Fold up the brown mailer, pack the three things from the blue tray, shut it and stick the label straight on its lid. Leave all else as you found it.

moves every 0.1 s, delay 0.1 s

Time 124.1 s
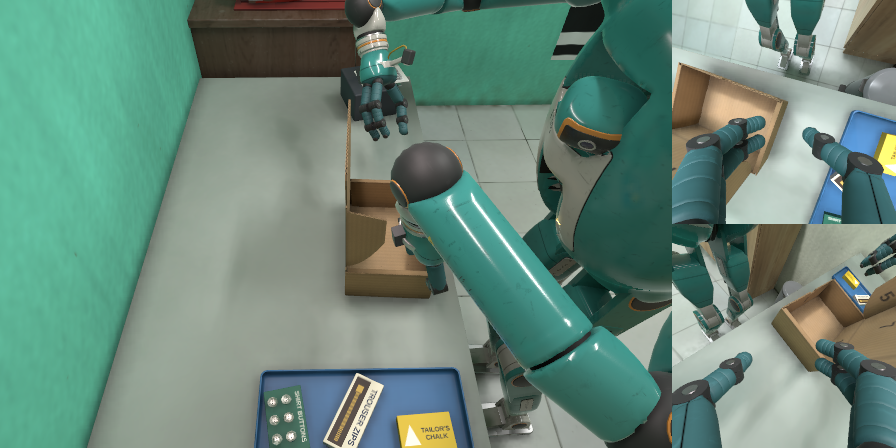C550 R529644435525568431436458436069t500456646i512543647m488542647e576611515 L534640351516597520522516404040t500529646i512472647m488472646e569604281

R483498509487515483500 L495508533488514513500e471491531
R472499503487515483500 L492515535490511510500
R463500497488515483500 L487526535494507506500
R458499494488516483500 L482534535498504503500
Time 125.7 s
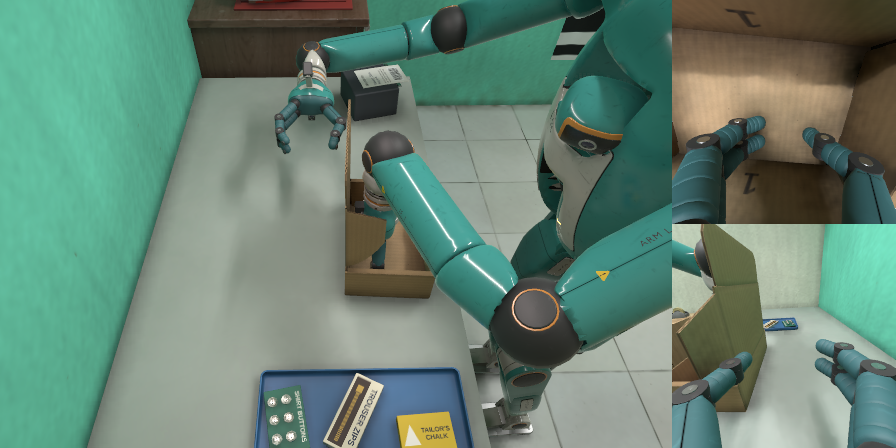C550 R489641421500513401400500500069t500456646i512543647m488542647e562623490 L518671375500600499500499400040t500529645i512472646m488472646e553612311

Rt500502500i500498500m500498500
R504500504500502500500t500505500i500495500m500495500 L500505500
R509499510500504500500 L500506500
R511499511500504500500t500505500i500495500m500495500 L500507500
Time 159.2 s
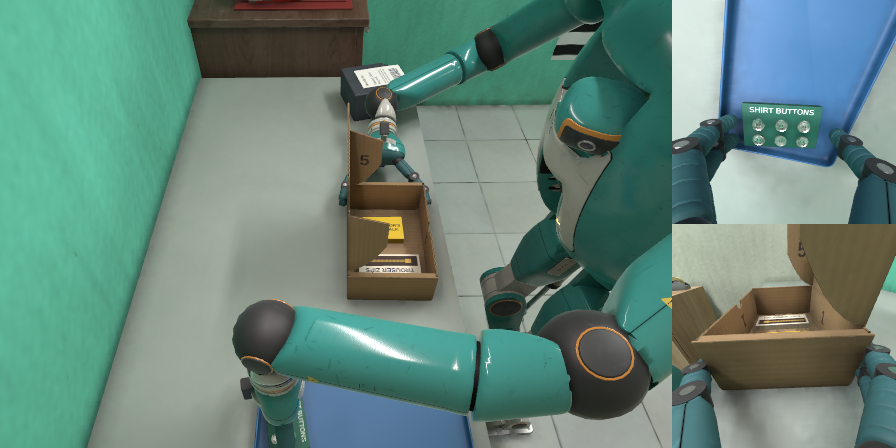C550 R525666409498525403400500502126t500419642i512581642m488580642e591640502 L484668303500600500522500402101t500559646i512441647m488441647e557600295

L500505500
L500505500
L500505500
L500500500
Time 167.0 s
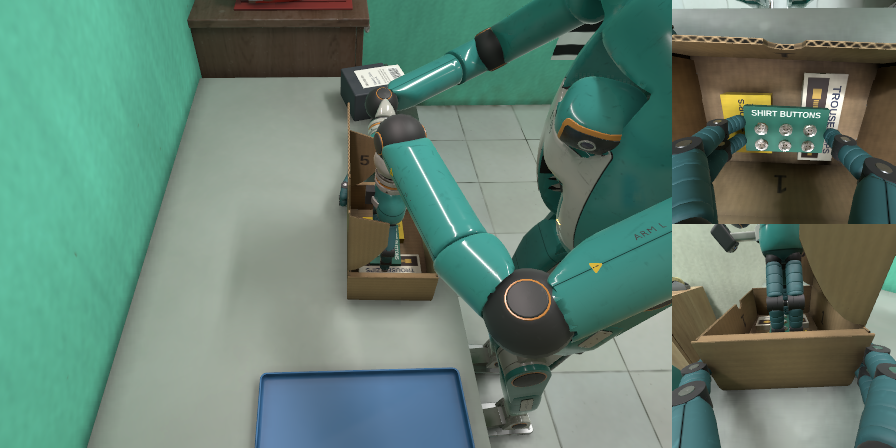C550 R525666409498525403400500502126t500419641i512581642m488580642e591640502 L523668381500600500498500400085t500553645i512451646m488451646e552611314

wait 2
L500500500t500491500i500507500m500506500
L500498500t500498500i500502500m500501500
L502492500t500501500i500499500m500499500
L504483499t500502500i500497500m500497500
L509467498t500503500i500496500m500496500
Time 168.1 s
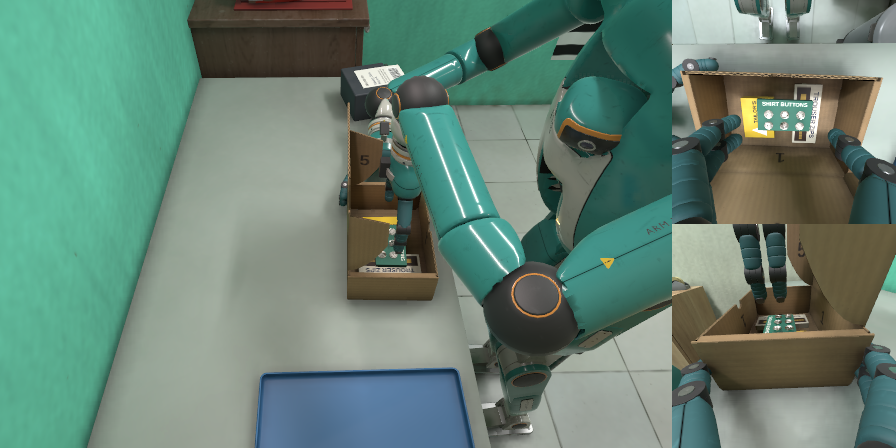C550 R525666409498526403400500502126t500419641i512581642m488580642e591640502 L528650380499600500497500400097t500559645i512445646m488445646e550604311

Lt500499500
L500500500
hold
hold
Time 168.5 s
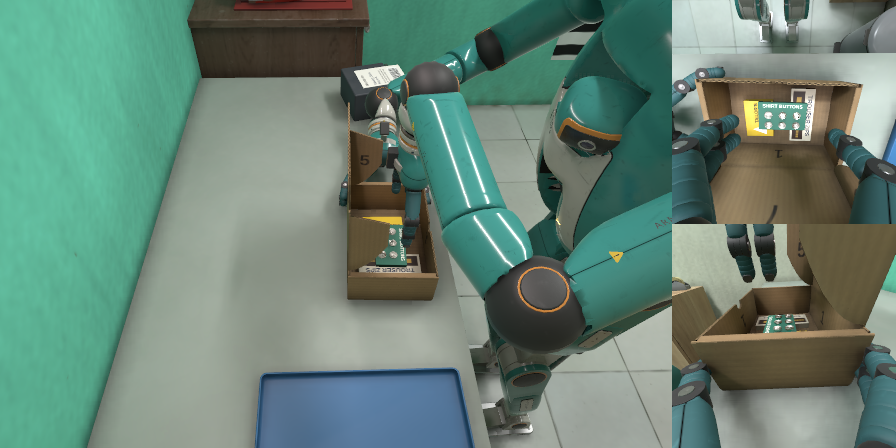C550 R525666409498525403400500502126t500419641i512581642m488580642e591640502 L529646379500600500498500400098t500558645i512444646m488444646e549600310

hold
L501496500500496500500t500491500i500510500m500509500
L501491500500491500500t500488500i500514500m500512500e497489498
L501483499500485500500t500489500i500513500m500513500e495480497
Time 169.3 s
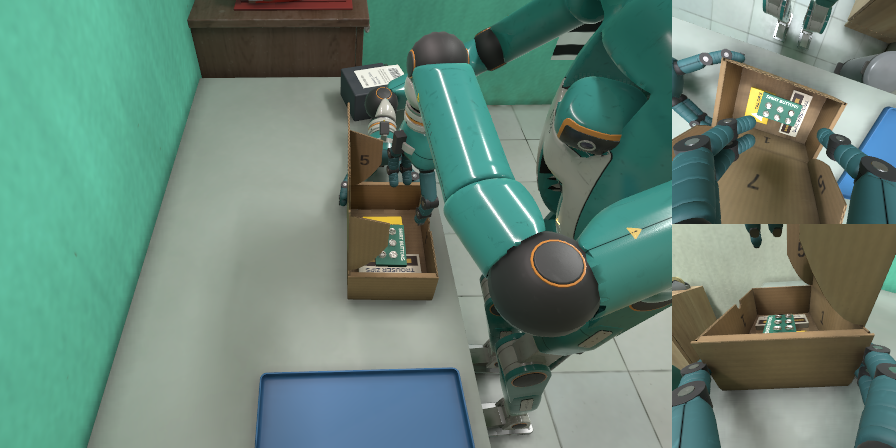C550 R525666409498526403400500502126t500419641i512581642m488580642e591639502 L530634379500600500533500406065t500545645i512464646m488462646e547589308

L501472498500474500500t500491500i500504500m500505500e498472498
L498469499500473500500t500488500i500504500m500505500e499471499
L495468499500473499500t500496500i500500501m500501500e499474501
L491466500500474499500t500493499i500508499m500509499e500469502
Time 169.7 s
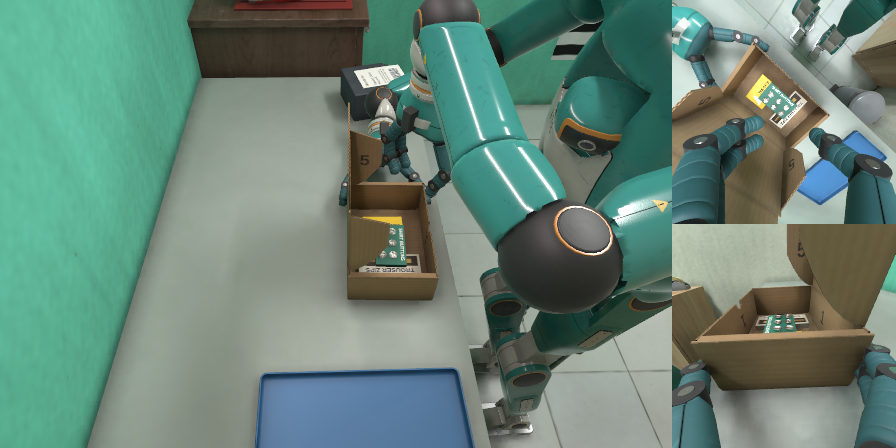C550 R525666409498526403400500502126t500419641i512581642m488580642e591640502 L530621378500600500567500426047t500535645i512470646m488470647e546578308

L489467499500474499500t500497500i500501500m500501500e500467503
L488465500500473500500t500491499i500506499m500506499
L487466500500474500500t500481495i500512497m500512497e502471506
L483469500500475500500t500499500i500498500m500498500e503469507
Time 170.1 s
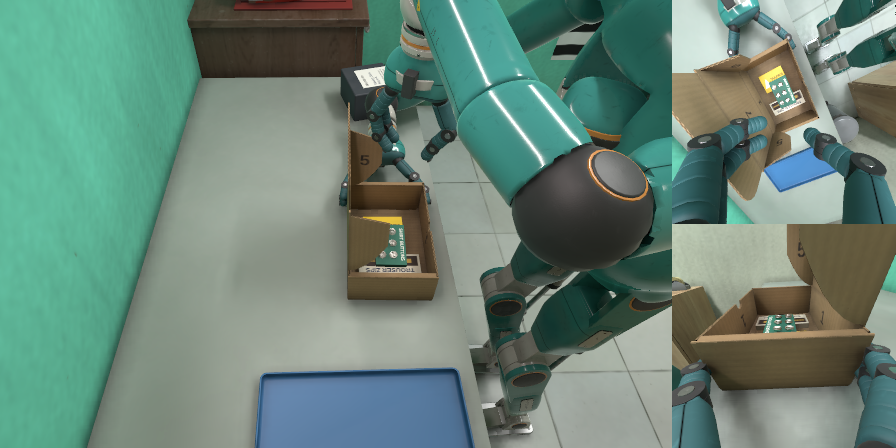C550 R525666409498525403400500502126t500419641i512581642m488580642e591640502 L526607378500600500590500457037t500528645i512475646m488475646e546566309

L477475500500476500500i500495501e502476509
L466489501500479500500t500509503e497491514
L457499502500483501500e494499518
L462506501500488501500e494503517
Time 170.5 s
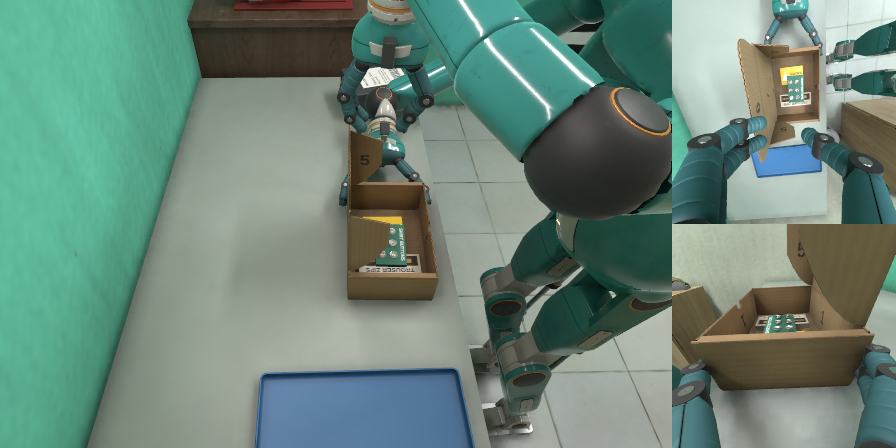C550 R526666409498526403400500502126t500419641i512581642m488580642e591640502 L516598379500600500599500486037t500528645i512473646m488474646e546556314

L474505501500493501500
L487502500
L496502500
hold
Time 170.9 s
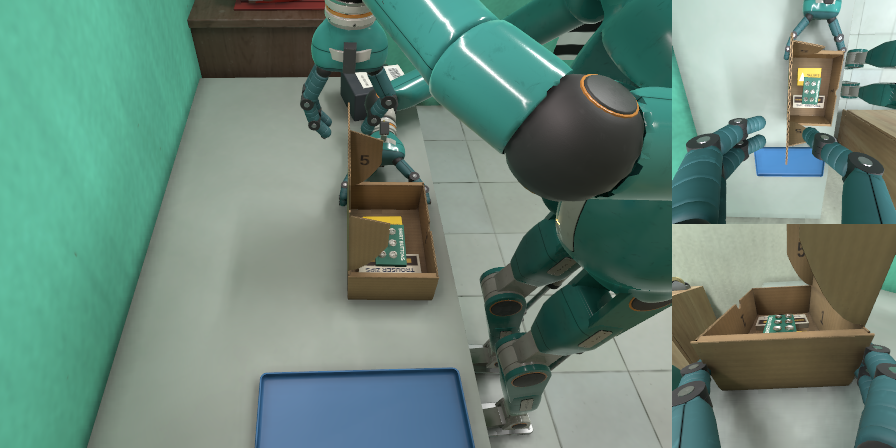C550 R525666409498526403400500502126t500419641i512581642m488580643e591640502 L504600379500600500600500498040t500529646i512472646m488472646e545557319

L500501500500500500500
L500500500
L501501500t500496500i500504500m500503500
L504506501500500503500t500495500i500505500m500504500
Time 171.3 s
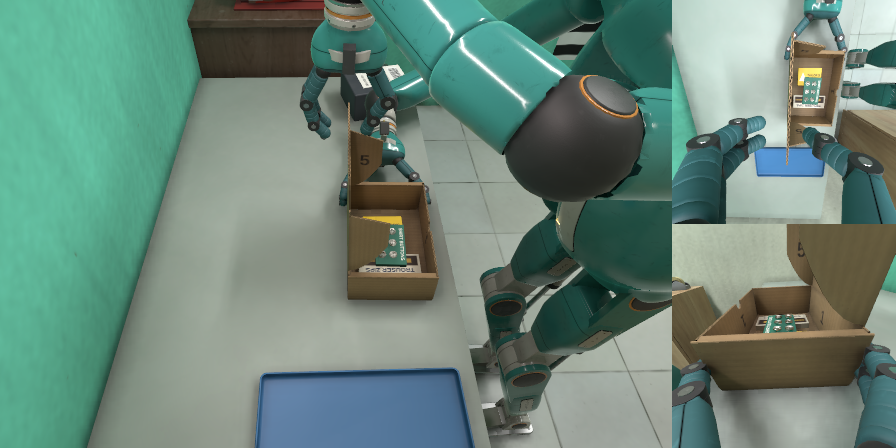C550 R525666409498526403400500502126t500419641i512581642m488580643e591640502 L504600379500600500600500498040t500529646i512472646m488472646e545558319

L506514502501500506500t500495500
L507520502501500510500t500495500i500505500m500504500
Rt500514506m500492504 L506521502501500514500t500495500i500505500m500504500
L505518502501500514500t500495500
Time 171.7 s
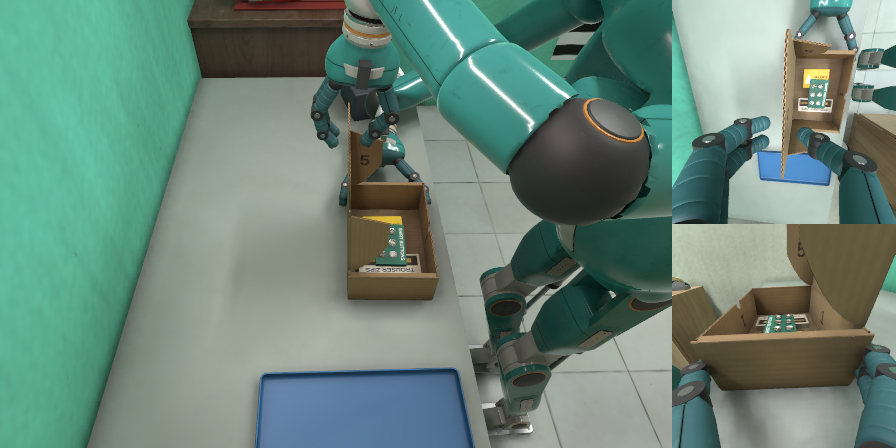C550 R525666409498526403400500502126t500419641i512581642m488580643e591640502 L506607380489599500599511498029t500523646i512478646m488477646e545560316

L503512501501500510500t500495500i500505500m500504500
L501506500501500505500t500495500i500505500m500504500
L501502500500500502500t500495500
L500500500t500495500i500505500m500504500
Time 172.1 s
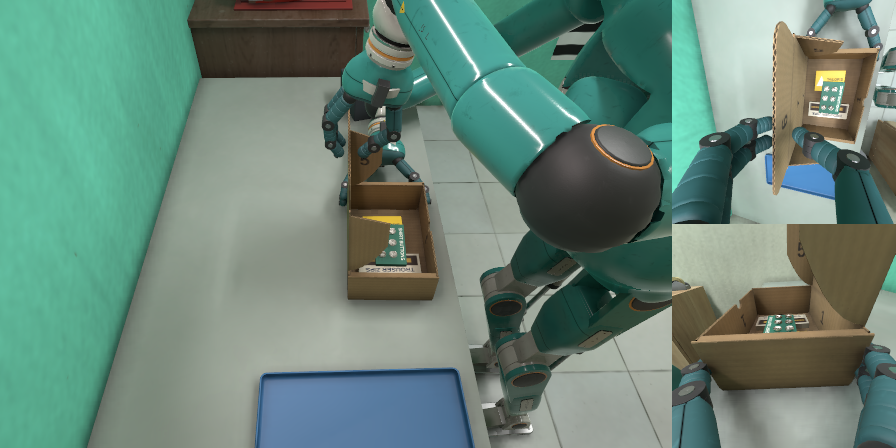C550 R525666409499526403400500502126t500419641i512581642m488581643e591640502 L507611380476597501597524499018t500517646i512483646m488481646e546562311

Lt500495500i500505500m500504500
Lt500495500
Lt500495500i500505500m500504500
Lt500495500i500505500m500504501
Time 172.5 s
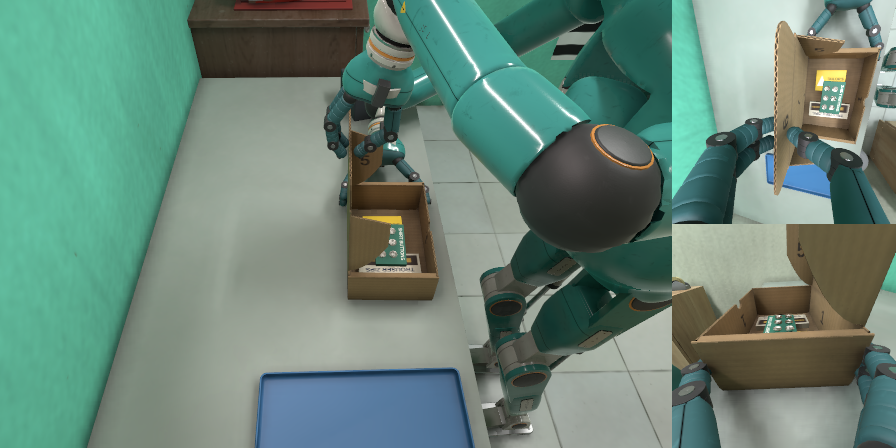C550 R525666409499526403400500502126t500419641i512581642m488581643e591639502 L507611380476597500597524499007t500511646i512488647m488485646e546562311

Lt500495500i500505500
Lt500499500i500501500m500504500
Lm500506500
Li500500499
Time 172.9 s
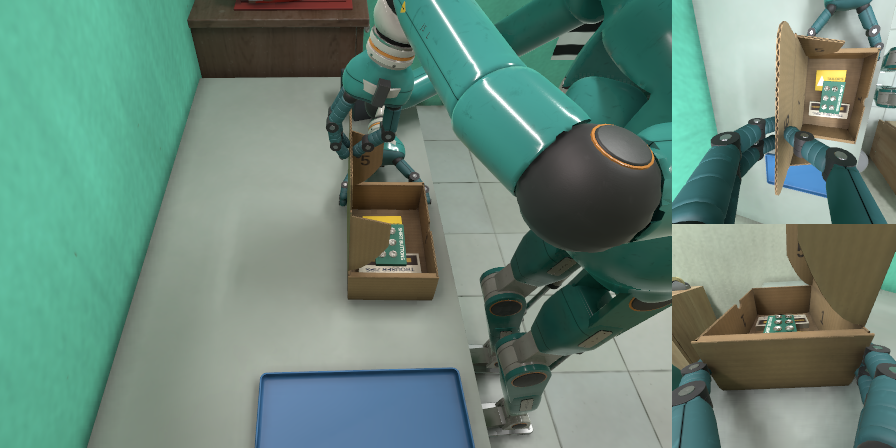C550 R525666409498526403400500502126t500419641i512581642m488581643e591639502 L507611380476597500597524499002t500508646i512490647m488489647e546562311

Lm500506499
Lt500487494i500510496m500508496
Lt500475486i500519491m500517491
Lt500467478i500526487m500523486
Lt500469479i500525487m500524486
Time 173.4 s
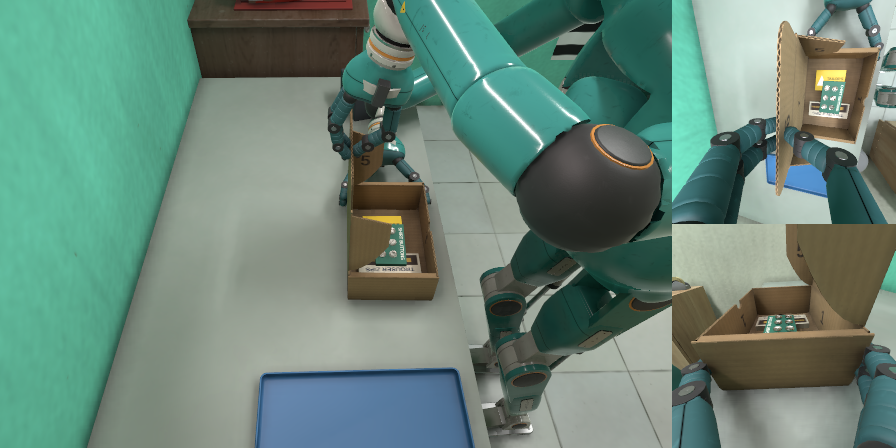C550 R525666409499526403400500502126t500419641i512581642m488581643e591640502 L507611380476597500597524498000t500507645i512492646m488492647e546562311

hold
hold
L500499500500500503500t500471480
L500500500500500506500
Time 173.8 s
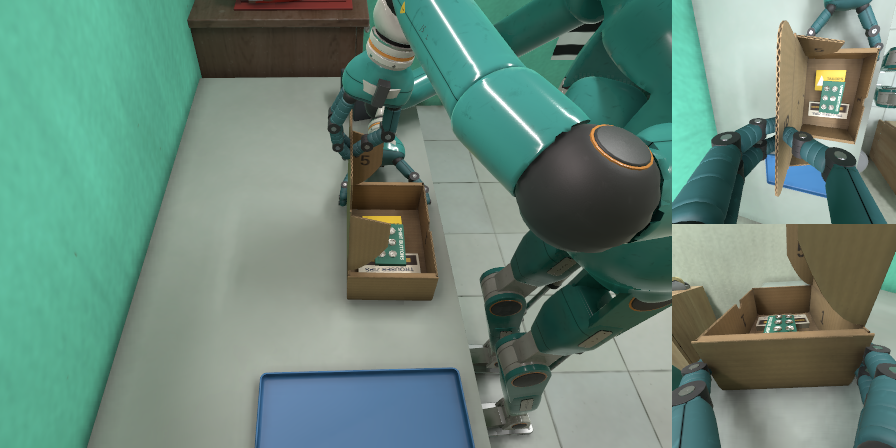C550 R525666409498526403400500502126t500419641i512581642m488581643e591640502 L507611380475597500597525499000t500506645i512492646m488492646e546562311

L501500500501500510500
L501500500501500514500e504496492
L502501500501500517500
L502501501501500518500
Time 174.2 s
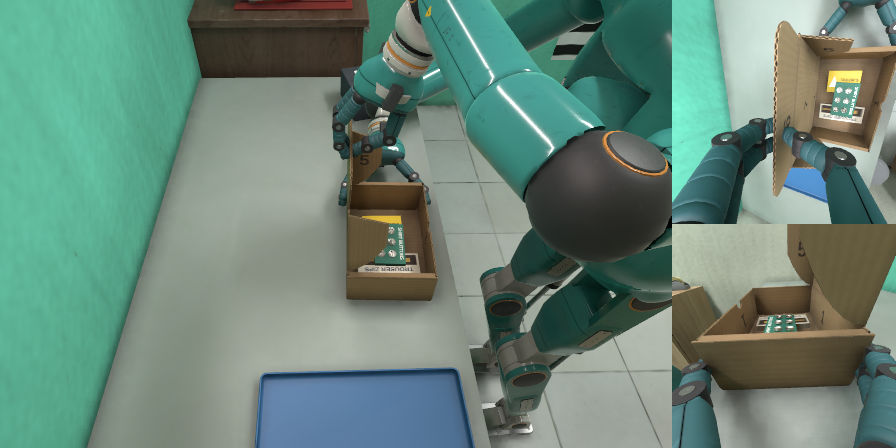C550 R525666409498526403400500502126t500419642i512581642m488581643e591640502 L507612380460591501591540499000t500505644i512491646m488492647e547562308

L502502501501500519500t500472481i500526486
L502502500501500518500
L503502500501500518500i500527485m500526485
L502503500501500518500
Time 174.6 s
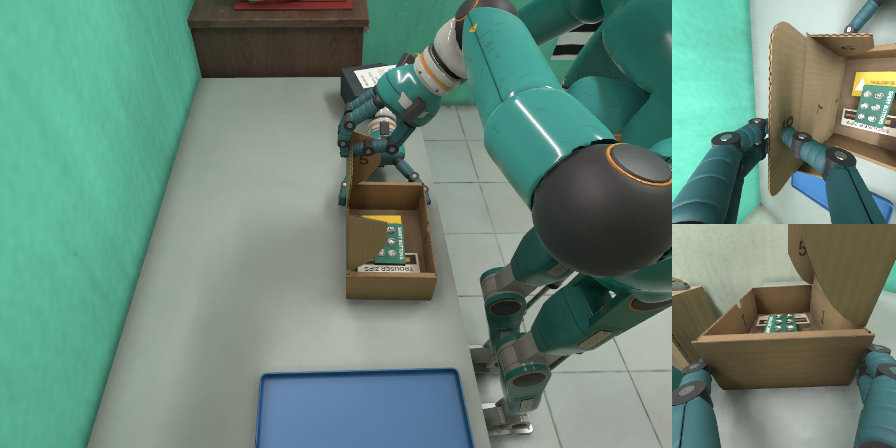C550 R525666409498526403400500502126t500419642i512581642m488581643e591640502 L507612380437577501577563499000t500505644i512490647m488491647e548563306

L501505501501500519500e497508503
L500507501501500519500t500474483i500528483m500527484
Ri500486506m500492503 L499509501501500518500
L497513502501500518500
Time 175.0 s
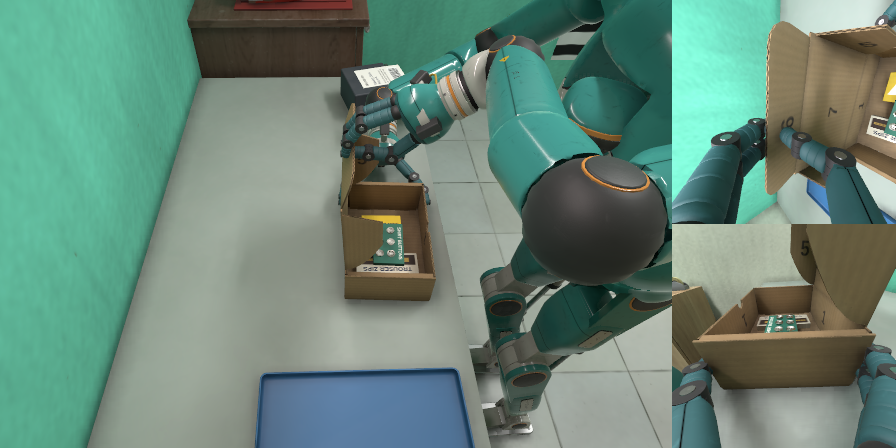C550 R525666409498526403400500502126t500420642i512581641m488582642e591640502 L507613379420560501560580499000t500504643i512490648m488490647e547566307

L495518502501500518500
L494524502501500517500t500476485i500530483m500529483e495527510
L492528502500501514500e496527511
L492530502500501511500t500480488i500531482m500531482e497527510
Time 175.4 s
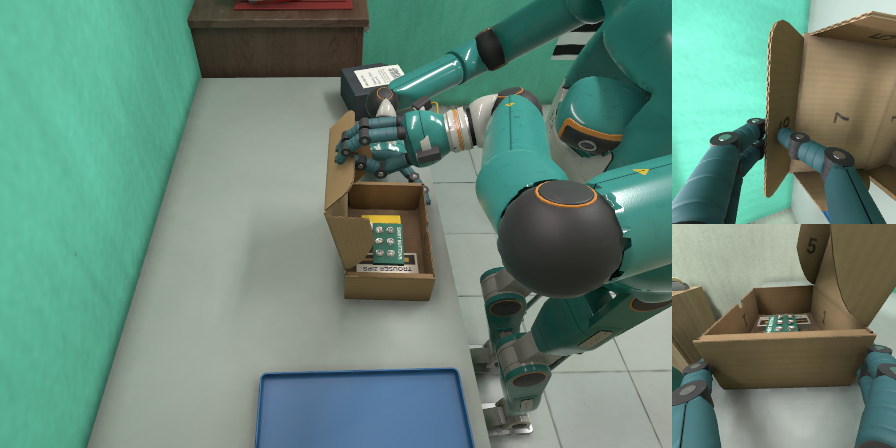C550 R525666409498526403400500502126t500420642i512582641m488582642e591640502 L504619379406534501534594501000t500502642i512489647m488489647e545575310

Rt500512505i500484507m500491504 L493525502500500507500e498521508
L495517503499500504500t500477486
L497511503
Lt500475484i500528484m500529484
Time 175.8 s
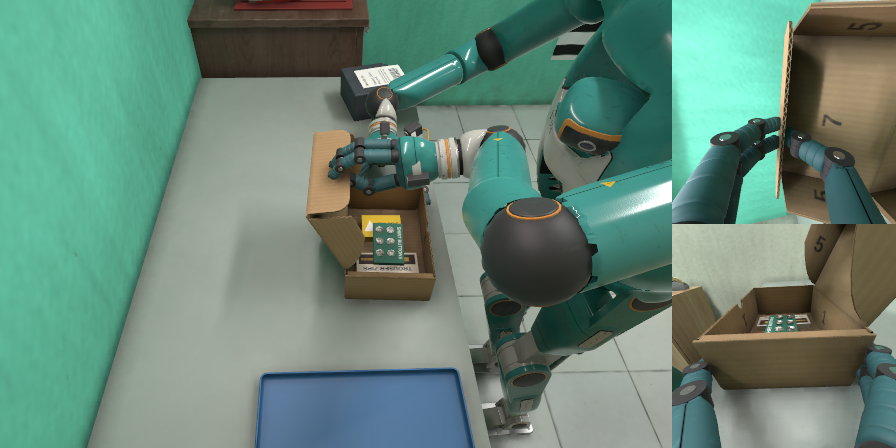C550 R525666409498526403400500502126t500420642i512582641m488582642e591640502 L501626379403523501523597500000t500504644i512491646m488490647e545583313

L500505502500501498500
hold
hold
L499504502499500494500t500481489i500522489m500522489
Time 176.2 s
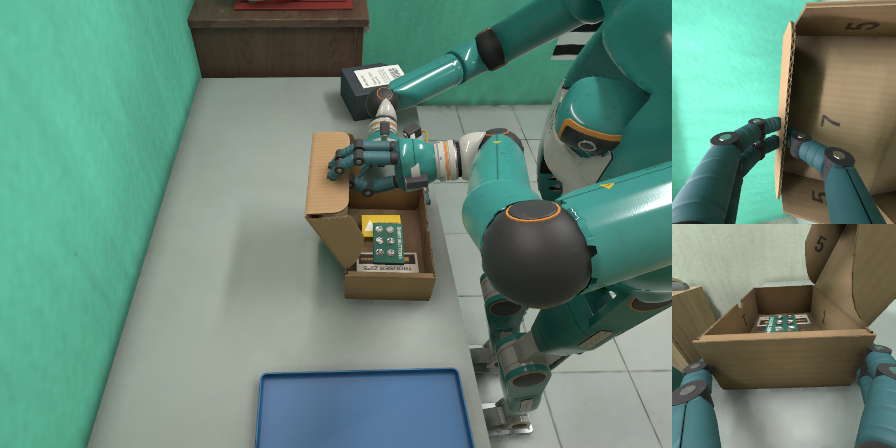C550 R525666409498526403400500502126t500420642i512582641m488582642e591640502 L501626379403522501522597501000t500504644i512491646m488490647e545584313

L496504502498500489500t500493497i500508497m500508497
L492505502498501482500t500501500i500499500m500499500
L488505502498501475500t500502500i500498500m500498500e503477491
L486504501498501472500t500503500i500498500m500497500e503473493
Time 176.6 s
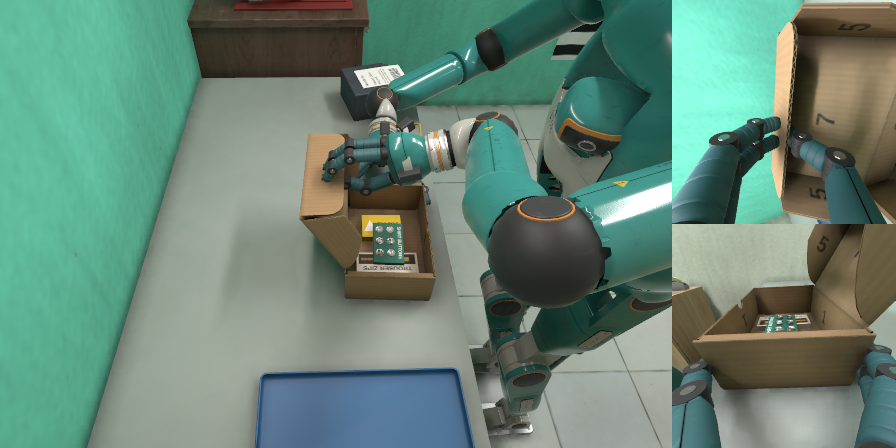C550 R525666409498525403400500502126t500420642i512582641m488582642e591640502 L499628379408540501540592500001t500506645i512488647m488488647e545581311

L486503500498500470500t500504499i500498499m500497499
L490505499498500470500t500514500i500489499m500490499
L495504499498500471500t500522500i500480498m500480498
L502504498499500471500t500527501i500470498m500471498
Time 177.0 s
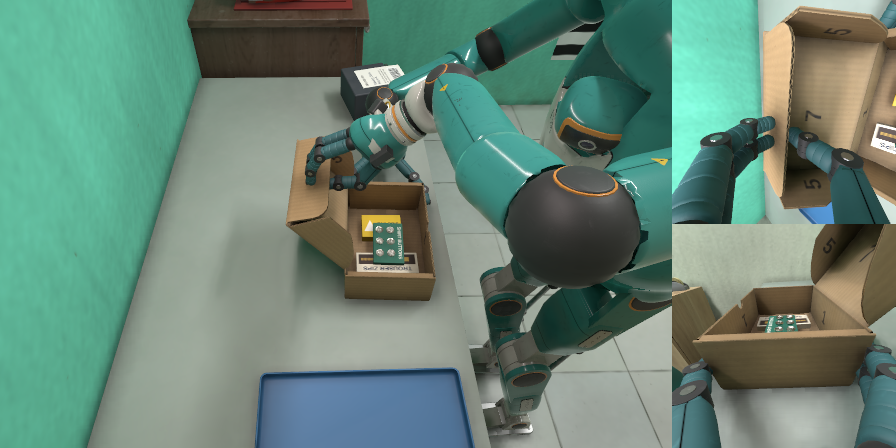C550 R525666409498525403400500502126t500420642i512582641m488582642e591640502 L495629380433574500574567499018t500515645i512480647m488480647e546571309

L508503498499500471500t500529500i500463496m500463496
L512502498499500471500i500468496m500468496
L516501499498500472500i500478496m500478496
L523495499499500475500i500501501m500501501
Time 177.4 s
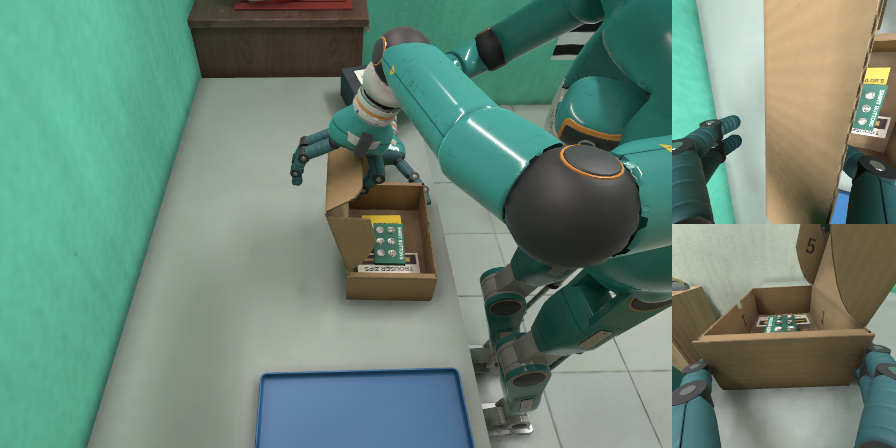C550 R526666409498526403400500502126t500419642i512582642m488581642e591640502 L500630380469595500595531499086t500545645i512442643m488442644e545567311

L532489499499500479500t500502500i500513503m500513503
L539488498499500483500i500515504m500515504
L544491498499500486500i500510502m500510502e503493494
L546498498500499488500i500506501e503496492
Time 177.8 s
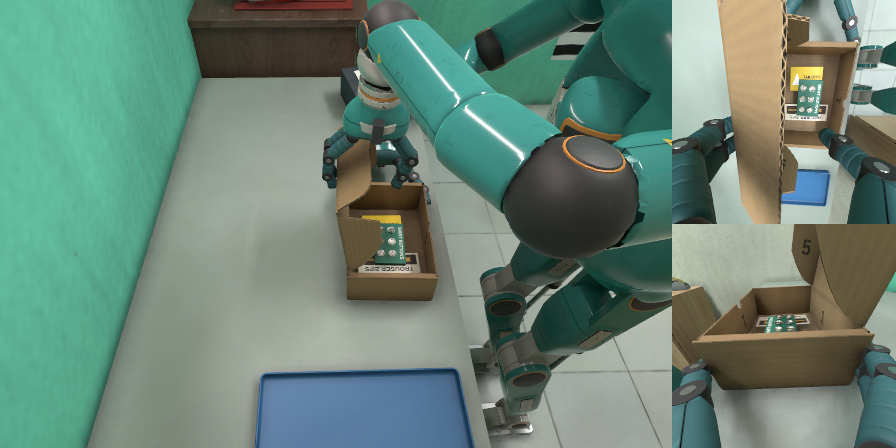C550 R526666409498526403400500502126t500419642i512581642m488581642e591639502 L515626380498600500600502498081t500547645i512449646m488450646e545566312

L547504499500499488500i500505501m500503501
L545512499499500488500m500503501
L539517499499500489500i500504501m500503501
L529517499500500492500i500505500m500504500
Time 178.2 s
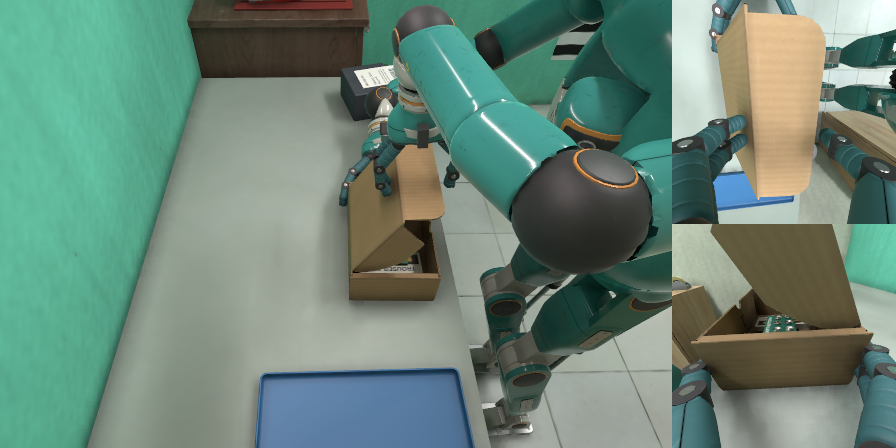C550 R526666409499526403400499501126t500419641i512581642m488581643e591640502 L534628379514599500599486499080t500548645i512451647m488452647e546567309

L519513499500500495500i500505500
L509507499500500497500
Li500504500m500503500
hold
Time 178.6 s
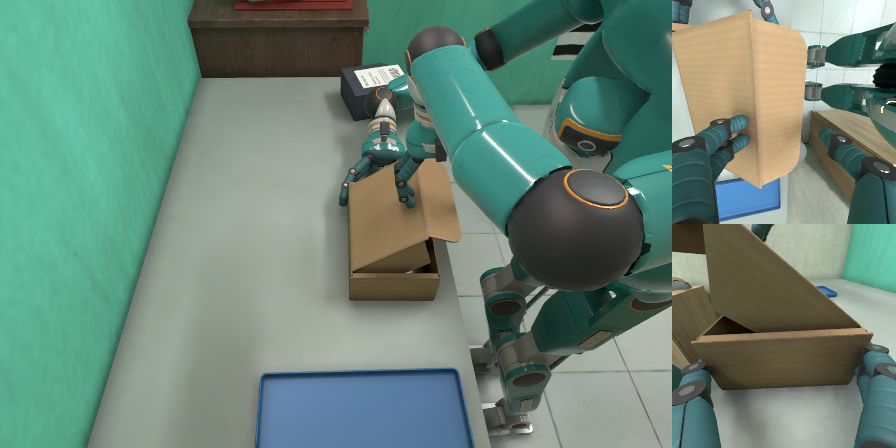C550 R526666409499526403400500501126t500419641i512581642m488580643e591640502 L541633379520598500598480499077t500548645i512453647m488454647e546570308

L500500501
Lt500497500i500506500m500505500
L499502500500500498500t500488500i500511500m500511500
L498503499t500492500i500506500m500506500
L498504499500500502500t500479497i500516498m500516498
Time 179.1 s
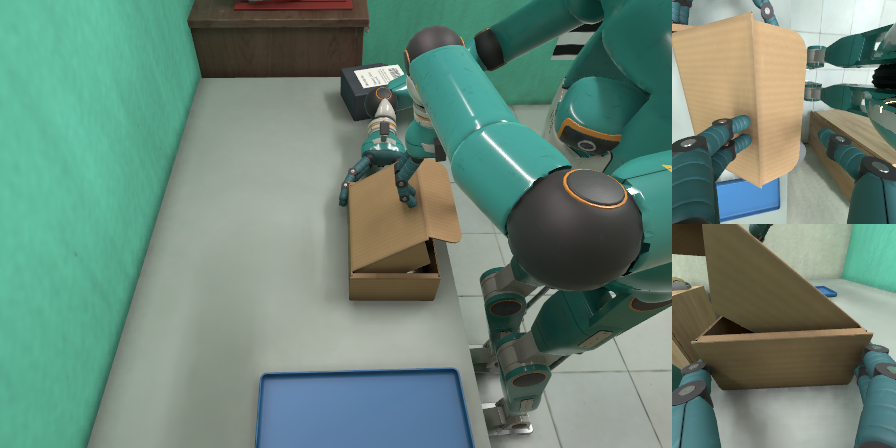C550 R526666409499526403400500501126t500418641i512581642m488580643e591639502 L541633379521598500598479499070t500545645i512457647m488457647e546571308

L498504500500500507500t500468491i500526494m500526494
L496505500500500508500t500467489i500529493m500529493
L495506500501500507500t500510503i500495502m500494502
L496507501501500509500i500483504m500482504
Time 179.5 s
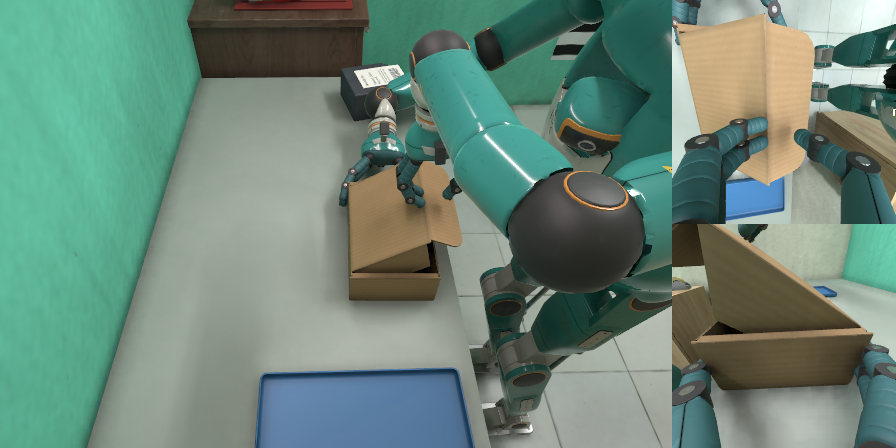C550 R526666409499526403400500501126t500418641i512581642m488580643e591639502 L540635379514599500599486499017t500514639i512480643m488480643e546571308

L498507501501500513500i500479505m500474505
L499508500500500516500i500488501m500484501e501495498
L499509500501500517500i500494500m500497500e501496499
L498509501501500515500m500503500
